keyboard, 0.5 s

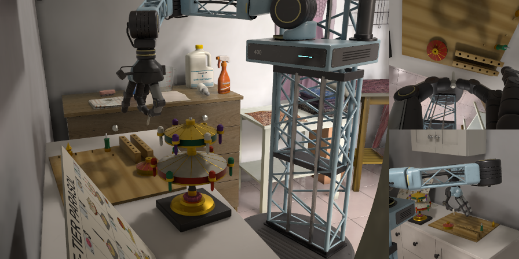R -152 315 1175, -1 100 -1, -60 1 80, 10, tips 0 -19 158, 30 110 168, 0 14 160, -30 110 168. Base. Camera 1283, -1 30 95, 100 2 0

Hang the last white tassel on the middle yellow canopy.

> d62 r40 s93 q9 x10
